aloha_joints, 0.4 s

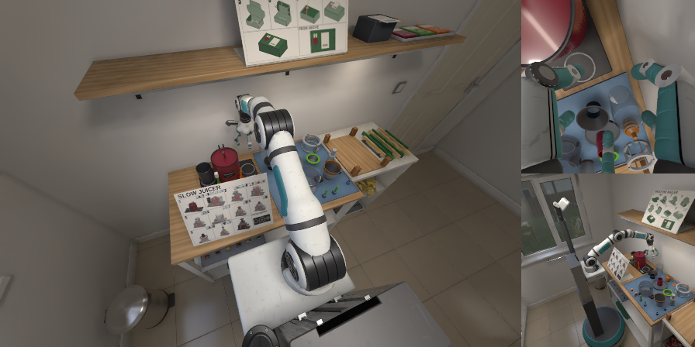R joints 2 57 57 -2 59 75, 793 -37 220, 11 -3 -99, 24 -97 6, 103, tips 0 -60 146, 57 -18 146, 35 48 147, -35 48 147, -57 -18 146. Torso joints 833. Base. Head -20 52. Camera 15 161 912, 58 -21 -79, -34 -94 0
[0.043, 0.992, 0.997, -0.031, 1.035, 1.300, 0.65, 0.000, -0.060, 0.146, 0.057, -0.018, 0.146, 0.035, 0.048, 0.147, -0.035, 0.048, 0.147, -0.057, -0.018, 0.146, 0.833, 0.000, 0.000, 0.000, -0.349, 0.907]

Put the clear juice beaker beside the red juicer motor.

[0.191, 1.096, 0.896, 0.044, 0.990, 0.978, 0.65, 0.000, -0.060, 0.146, 0.058, -0.018, 0.147, 0.035, 0.048, 0.147, -0.035, 0.049, 0.147, -0.057, -0.018, 0.146, 0.833, 0.000, 0.000, 0.000, -0.348, 0.907]
